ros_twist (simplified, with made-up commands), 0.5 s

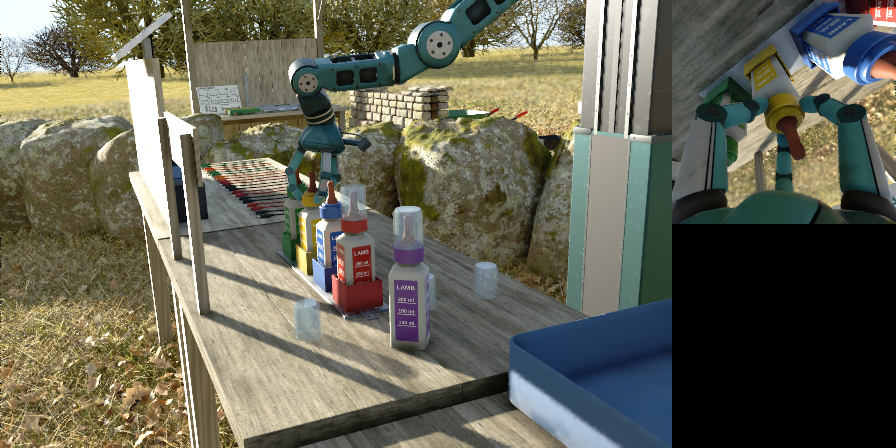R 589 -133 965, 25 12 -96, 85 45 28, 42, tips 0 -29 151, 25 15 151, -25 15 151. Base. Camera 1002 1095 1250, -34 -90 -26, -93 36 -5

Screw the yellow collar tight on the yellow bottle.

twist: {linear: {x: 0.001, y: 0.001, z: -0.001}, angular: {x: 0.00, y: -0.01, z: -2.19}}
gripper: {position: 0.027}
thumb: {thumb_x: 0.000, thumb_y: 0.000, thumb_z: 0.000}
index: {index_x: 0.000, index_y: 0.000, index_z: 0.000}
middle: {middle_x: 0.000, middle_y: 0.000, middle_z: 0.000}
cmd_vel: {linear: {x: 0.000, y: 0.000}, angular: {z: 0.000}}
